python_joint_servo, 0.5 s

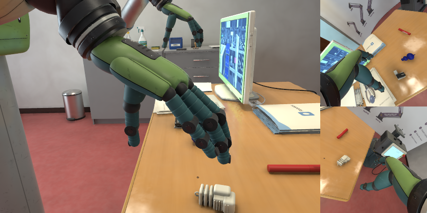R joints 42 49 -44 106 38 -74 42, 581 -267 197, 0 0 -100, 100 0 0, 96, tips 32 4 126, 23 111 122, 4 121 121, -14 121 116, -32 108 100. L joints 40 51 -29 116 45 -89 38, 540 284 287, 0 0 -100, -100 0 0, 96, tips 15 12 123, 21 -106 124, 4 -106 125, -13 -107 122, -28 -104 102. Camera 639 -523 333, -21 93 -31, 98 21 -5
right.servo_j([0.725, 0.857, -0.767, 1.841, 0.671, -1.293, 0.728])
right.gripper.move(0.096)
right.move_thumb(0.032, 0.004, 0.126)
right.move_index(0.023, 0.111, 0.122)
right.move_middle(0.004, 0.121, 0.121)
right.move_ring(-0.014, 0.121, 0.116)
right.move_little(-0.032, 0.108, 0.100)
left.servo_j([0.695, 0.892, -0.505, 2.031, 0.782, -1.551, 0.666])
left.gripper.move(0.096)
left.move_thumb(0.015, 0.012, 0.123)
left.move_index(0.021, -0.106, 0.124)
left.move_middle(0.004, -0.106, 0.125)
left.move_ring(-0.013, -0.107, 0.122)
left.move_little(-0.028, -0.104, 0.102)

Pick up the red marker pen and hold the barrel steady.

right.gripper.move(0.057)
right.move_thumb(0.041, 0.060, 0.114)
right.move_index(0.024, 0.126, 0.114)
right.move_middle(0.004, 0.136, 0.116)
right.move_ring(-0.016, 0.136, 0.106)
right.move_little(-0.035, 0.114, 0.095)
